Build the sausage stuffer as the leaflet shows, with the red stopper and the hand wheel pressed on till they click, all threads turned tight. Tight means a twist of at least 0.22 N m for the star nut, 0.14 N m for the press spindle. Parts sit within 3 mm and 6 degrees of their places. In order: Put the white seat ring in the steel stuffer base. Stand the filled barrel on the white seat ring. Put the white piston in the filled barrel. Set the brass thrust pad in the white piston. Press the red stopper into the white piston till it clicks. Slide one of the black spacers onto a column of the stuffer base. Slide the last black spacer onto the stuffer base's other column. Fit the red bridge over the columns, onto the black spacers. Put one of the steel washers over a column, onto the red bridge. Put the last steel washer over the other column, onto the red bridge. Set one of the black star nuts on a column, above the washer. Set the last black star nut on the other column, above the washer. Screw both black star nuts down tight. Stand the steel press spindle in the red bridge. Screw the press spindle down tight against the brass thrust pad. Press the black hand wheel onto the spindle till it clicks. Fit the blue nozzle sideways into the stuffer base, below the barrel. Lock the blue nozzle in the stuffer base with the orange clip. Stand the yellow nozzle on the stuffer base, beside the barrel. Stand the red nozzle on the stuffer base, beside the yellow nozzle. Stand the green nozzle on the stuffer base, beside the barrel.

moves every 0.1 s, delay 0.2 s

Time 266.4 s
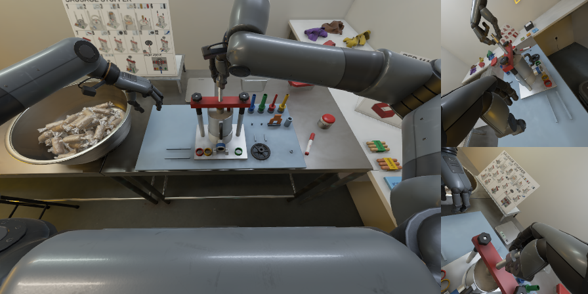C558 R499581363501600501465499594020t517527623i525563624m506564624r486543556e591545306 L434603357500600501405500468042t517483623i526423624m506424624r487459566e378552270 E500558

R502499501500516500500e491495506
R501499501501516499500
R501499501501517499500
R502499501500517500500
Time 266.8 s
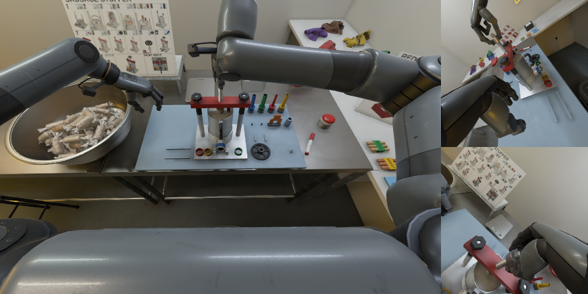C558 R499582363500600501488499599020t517527623i525563625m506564624r486543556e588545308 L434604357500600501405500468042t517483623i526423624m506424624r487459566e378552270 E500558

R502498501500516500500
R501498501501516500500
R501498501501512500500
hold
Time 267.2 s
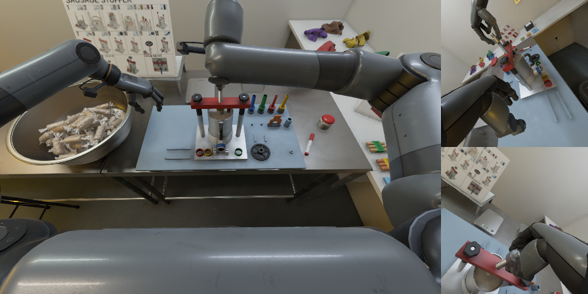C558 R499582363501600501513499599020t517527623i525563625m506564624r486543556e582546310 L434605357500600501405500468042t517482623i526423624m506424624r487459566e379552270 E500558

hold
R502498501500500499500t506542480i498479492m500480491
R502498501500499499500t503522493i499490497m500490496
R502498501500498500500t500499500i500500499m500499500
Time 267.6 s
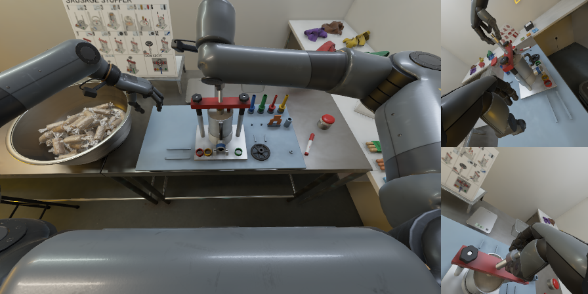C558 R499582363500600501521499598020t517527623i525563625m506564624r486543556e581546311 L434604357500600501405500468042t517483623i526423624m506424624r487459566e378552270 E500558

R502498500500497500500i500501500m500501500
Rt500499500i500502500m500502500
R501499500500498500500t500500499i500502500m500502499
R501499500500494500500t500499500i500503500m500503500
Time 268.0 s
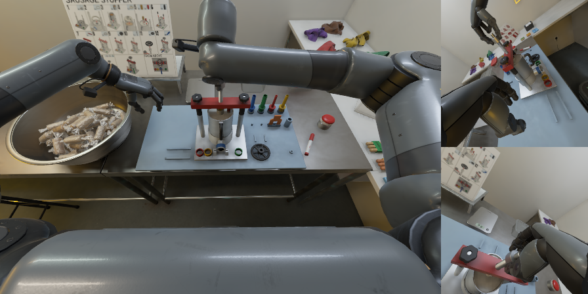C558 R499582363501600501518499598025t517524624i525565625m506565625r486543556e582546311 L434604357500600501405500468042t517483623i526423624m506424624r487459566e378552270 E500558

R501500499500476500500t499496499i501506500m500506500r500499504
R501501499499457499500r500499505e531499485
R502501499499447499500t500499500r500499505
R501499499499445500500r500499505
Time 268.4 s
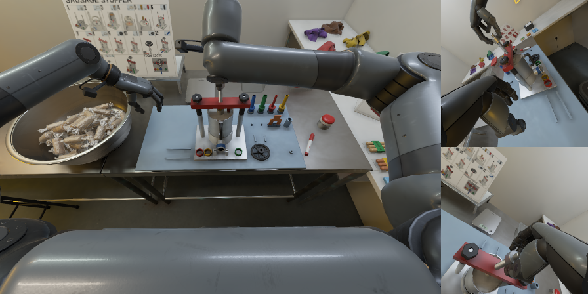C558 R499581363501600501494499600032t517521623i526570625m506570625r487542559e589545307 L434605357500600501405500468042t517483623i526423624m506424624r487459566e379553270 E500558

R500499499499446501500r500499505
R499500499499448501500t500501500
R499500500499448500500r500500502
R499499500499448500500t500502500i500498500m500498500r500500501
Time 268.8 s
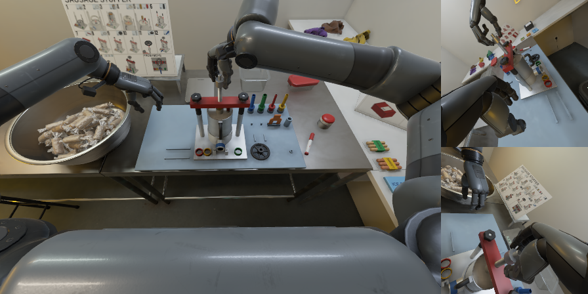C558 R499581363502600501425500566035t517521623i526572625m506572625r487540565e596545303 L434604357500600501405500468042t517483623i526423624m506424624r487459566e378552270 E500558

R499499500499448500500t500505500i500495500m500495500
R500499499499446500500m500495500
R500499499499445500500t500504500i500495500m500495500
R499499499499447500500t500504500i500499500m500499500e451494519
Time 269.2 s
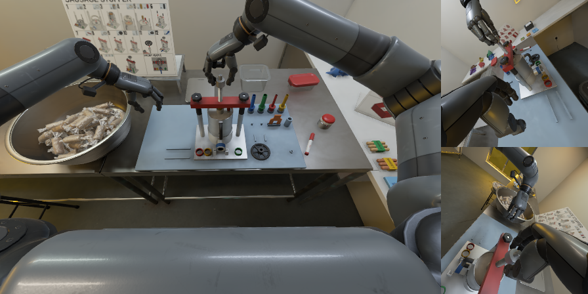C558 R499581363501600502400501496028t517524623i526569625m506569625r487540566e586548309 L434604357500600501405500468042t517482623i526423624m506424624r487459566e378552270 E500558

R500500499499464500500
Rt500505499i500497499m500497499
R501500499501499500500t500511497i499493498m500494498r500500497
R501500499501503500500t501518495i499490498m500491497 L502499499
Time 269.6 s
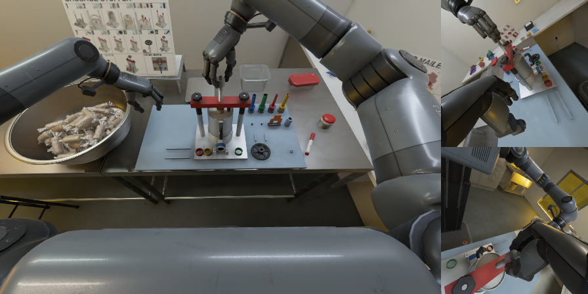C558 R500580363500600501421501439025t517526624i525568625m506567625r487540566e573546313 L434603357500600501405500468042t517483623i526423624m506424624r487459566e379552269 E500558

Ri499491498r500500497
Rt502517495m500490496r500500497
Ri499491497r500500497
Rt502518495r500500497
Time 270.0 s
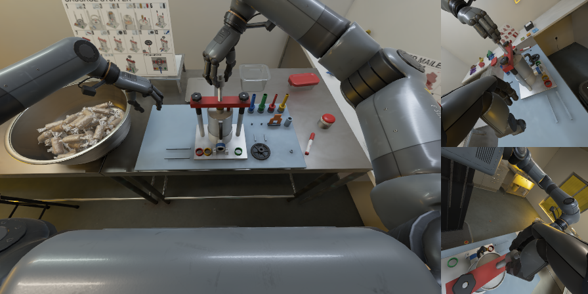C558 R500580363500600501419501441022t516527623i525565625m506566625r487540563e573546313 L434603357500600501405500468042t517483623i526423624m506424624r487459566e378552270 E500558

Rt503520494i499490497m500490496r500500497
R500500500500505500500t504532487i499484495m500484493
R500500500500512500500t506541480i498479492m500479490r500501498
R500500500500516500500t506541480
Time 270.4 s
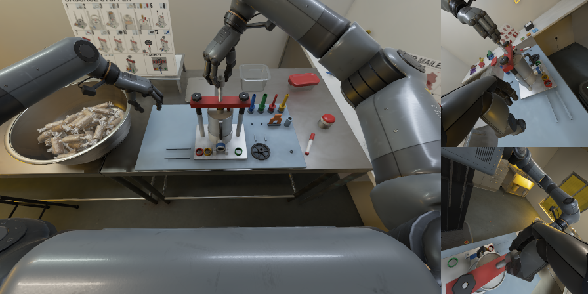C558 R500580363500600501419501441021t517527623i525565624m506565624r487540559e574546313 L434603357500600501405500468042t517483623i526423624m506424624r487459566e378552270 E500558

R499500499500517500500t506541480i498478492m500479490r500501499
R499500499500516500500m500478490r500501499 L499500500
R499500500500516500500r500501499
R499500500501516500500
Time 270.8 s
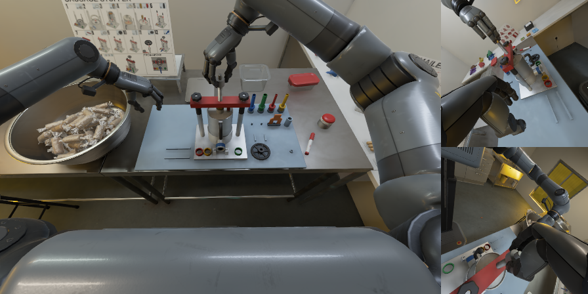C558 R499580363501600501408501461020t516528623i525564624m506565624r487542558e580547311 L434603357500600501405500468042t517483623i526423624m506424624r487459566e378552270 E500558

R499500500501516500500
R499500500500516500500
R499500500500516500500e514495493
R499500501500517500500
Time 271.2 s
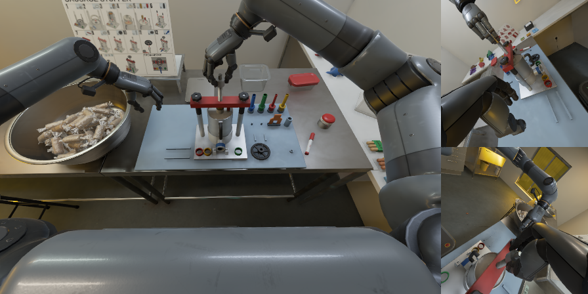C558 R499580363501600501401501484020t516528623i525564624m506565624r486542557e586548309 L434603357500600501405500468042t517483623i526423624m506424624r487459566e378552270 E500558

R499500501500517500500
R499500501501516500500t509542480
R499500501501516500500
R499500502500517500500
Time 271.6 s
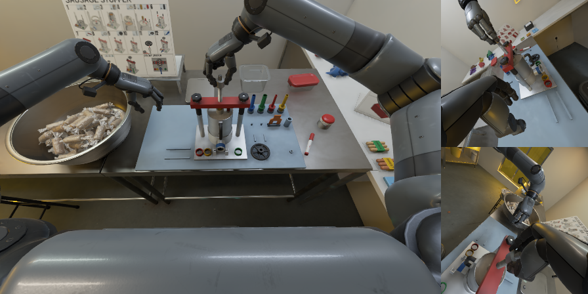C558 R499581363501600501400501505020t514528623i525564624m506565625r486542557e590547307 L434604357500600501405500468042t517483623i526423624m506424624r487459566e378552270 E500558

R499500502500517500500t511542479i498480492m500478489
R499500502501517500500
R499500502501517500500
R500500502500514500500t513542479
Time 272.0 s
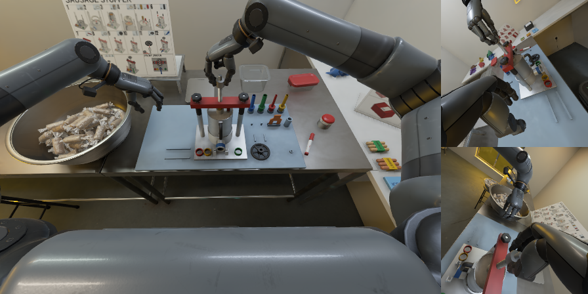C558 R499581363500600501405500531020t513528623i525563624m506565625r486542557e594545304 L434604357500600501405500468042t517483623i526423624m506424624r487459566e378552270 E500558

R500500503500509500500
R500500501500496500500
Rt517543479
hold
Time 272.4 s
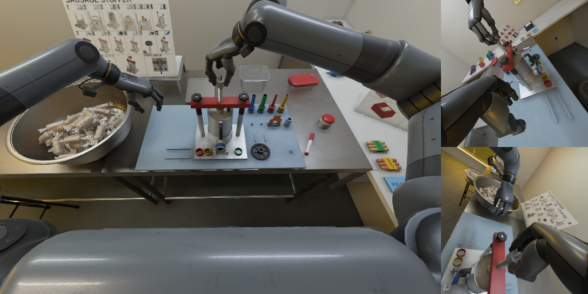C558 R499581362500600501410500544020t511527623i525562624m506565625r486542557e595545304 L434604357500600501405500468042t517483623i526423624m506424624r487459566e378552270 E500558

hold
hold
Rt510526492i499489496m500487495
Rt501502500i500499500m500499500
R499499500t500499500i500501500m500501500
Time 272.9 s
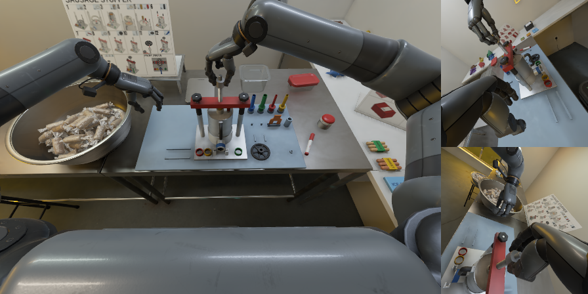C558 R499581362500600501408500539021t512527623i525563624m506565625r486542557e595545304 L434604357500600501405500468042t517482623i526423624m506424624r487459566e378552270 E500558

Rt500499500i500502500m500501500
R500499500t501499500i500502500m500502500
R500497500t501499500i500502500m500503500
R500489500t503494499i501507500m500507499r500499503
R500480499t504497500i500504500m500503500r500499505
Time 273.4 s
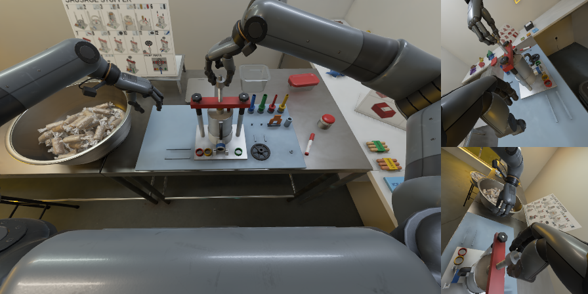C558 R499581362500600501408500540026t512524623i525566625m506567625r486542557e595545304 L434604357500600501405500468042t517483623i526423624m506424624r487459566e378552270 E500558

R503473498t503495500i501508500m500506500r500498506
R509471495r500499505
R521477488500499500500t501498500m500503500r500499504
R532490480500497500500r500500503
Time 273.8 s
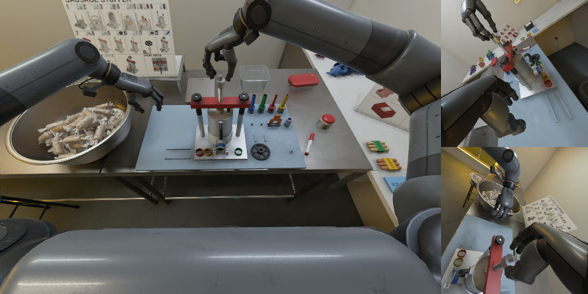C558 R500572362500600501408500540038t516519623i526573625m506574625r487541562e596541303 L434604357500600501405500468042t517483623i526423624m506424624r487459566e378552270 E500558

R537508476500496500500t501500500r500500502e532498472
R536522475499495500500
R532533477499495500500
R527540480499496500500
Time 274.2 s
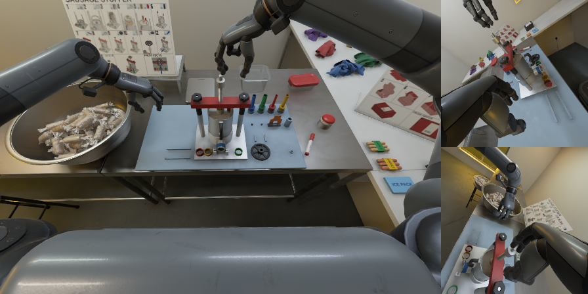C558 R511569355500600502407499537041t516518623i526575625m506575625r487540566e605540296 L434604357500600501405500468042t517483623i526423624m506424624r487459566e378552270 E500558

R523544482499496499500
R522544485500496499500
R522546487500495500500
R521547489499495500500
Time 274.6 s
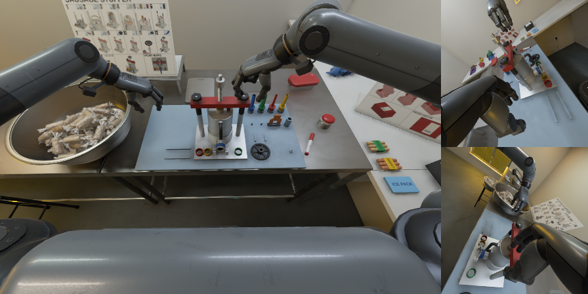C558 R524587345500600501405500530041t517518623i526575625m506575625r487540566e617544281 L434604357500600501405500468042t517483623i526423624m506424624r487459566e378552270 E500558

R521548492499496500500
R520548494500496500500e505510489
R520548497500496500500e504511491
R519548498500496500500e501513496
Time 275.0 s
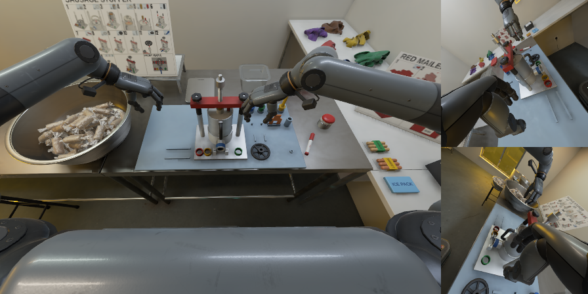C558 R533607341500600501403500524041t517518623i526575625m506575625r487540566e620549275 L434604357500600501405500468042t517483623i526423624m506424624r487459566e378552270 E500558

R518549499500496500500
R517548501500496500500
R515547501500496500500
R512545501500496500500
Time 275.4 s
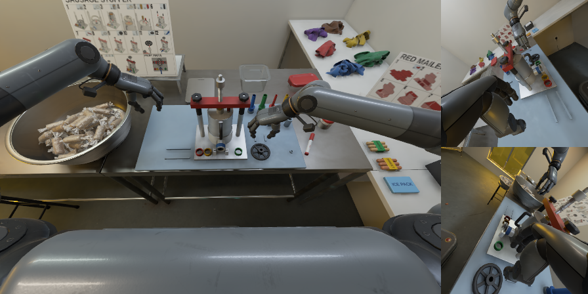C558 R541628341500600501402500518041t517518623i526575625m506575625r487540566e620556273 L434604357500600501405500468042t517483623i526423624m506424624r487459566e378552270 E500558

R508536501500497500500
R504525501
R501513501501499499500
hold
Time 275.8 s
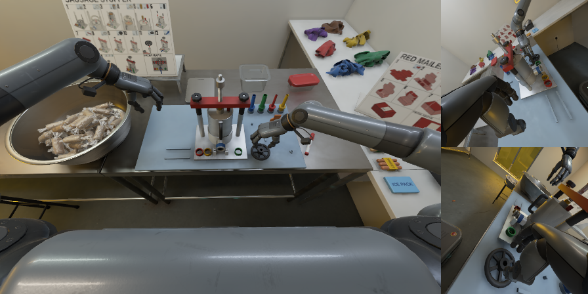C558 R546646341499600500401499513041t517518623i526575625m506575625r487540566e618564274 L434604357500600501405500468042t517483623i526423624m506424624r487459566e378552270 E500558

R500499500500500500500
R500499499
hold
hold
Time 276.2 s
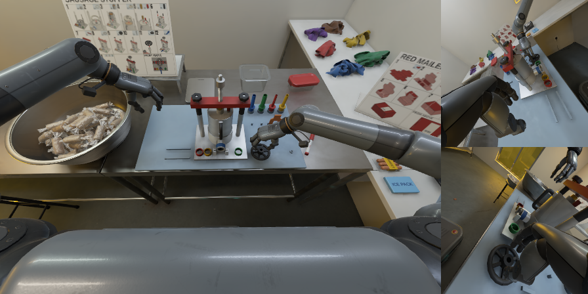C558 R546648341500600501401500512041t517518623i526575625m506575625r487540566e618565274 L434604357500600501405500468042t517483623i526423624m506424624r487459566e378552270 E500558

hold
R501506500
R501512500500499500500t500503500i500498500m500497500
R501515500t500505500i500495500m500495500
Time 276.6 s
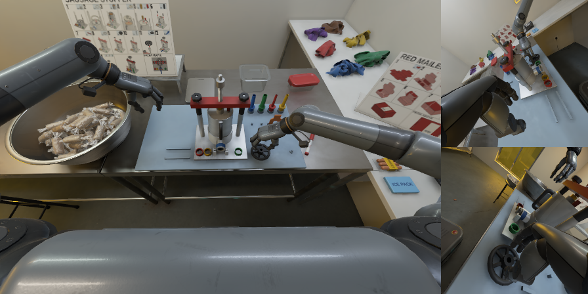C558 R546649341500600501401500512041t517518623i526575625m506575625r487540566e618565275 L434604357500600501405500468042t517483623i526423624m506424624r487459566e378552270 E500558

R500513500500499500500m500495500e497504503
R500508499t500504500i500495500m500495500
Rt500503500i500495500m500495500
R501501500t500503500m500500499
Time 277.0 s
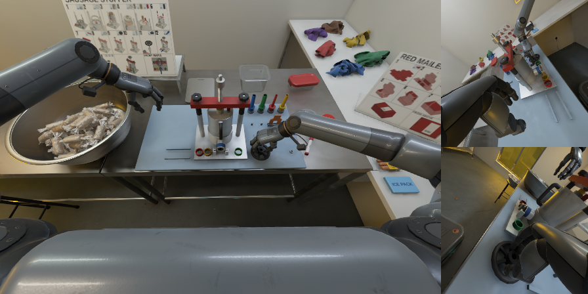C558 R546654341500600501401500511031t517522623i526571625m506570625r487540566e617567276 L434604357500600501405500468042t517483623i526423624m506424624r487459566e378552270 E500558

Rt500503500i500495500m500501499
Rt500504500i500495500m500502500
Ri499494500
Rt500499500i499494499
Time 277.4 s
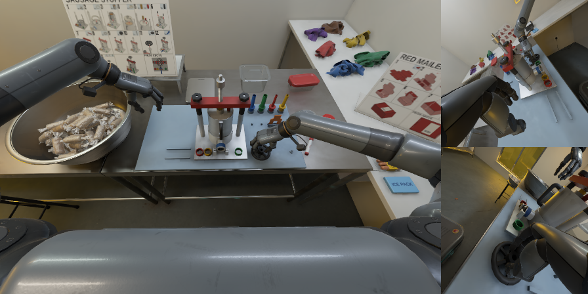C558 R546654341500600501401499511026t517526623i525567625m506570624r487540566e617567276 L434604357500600501405500468042t517483623i526423624m506424624r487459566e378552270 E500558

Ri499493499
Ri500495500
Rt501511498i500494498m500495498r500500499
Rt502521494i499489496m500490496r500500497
